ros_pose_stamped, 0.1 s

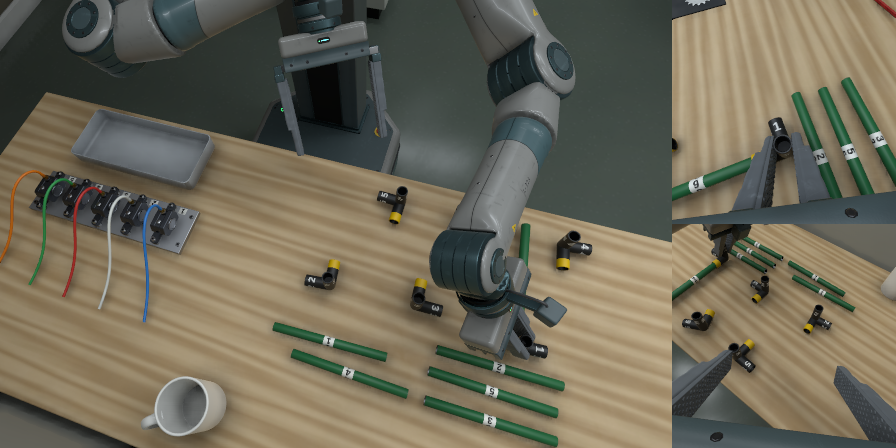R 480 265 163, 56 32 -77, 50 -87 0, 128. L 695 626 45, 9 54 -84, 99 -16 0, 20. Camera 858 419 737, -36 -18 -91, -31 95 -7
right_pose: {position: {x: 0.4801, y: 0.2648, z: 0.1630}, orientation: {x: -0.908, y: -0.242, z: -0.330, w: 0.089}}
right_gripper: {position: 0.1280}
left_pose: {position: {x: 0.6947, y: 0.6255, z: 0.0452}, orientation: {x: -0.731, y: -0.621, z: -0.216, w: 0.183}}
left_gripper: {position: 0.0199}

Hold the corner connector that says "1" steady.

right_pose: {position: {x: 0.4799, y: 0.2647, z: 0.1632}, orientation: {x: -0.908, y: -0.242, z: -0.330, w: 0.089}}
left_pose: {position: {x: 0.6936, y: 0.6210, z: 0.0875}, orientation: {x: -0.723, y: -0.631, z: -0.213, w: 0.186}}
left_gripper: {position: 0.0001}
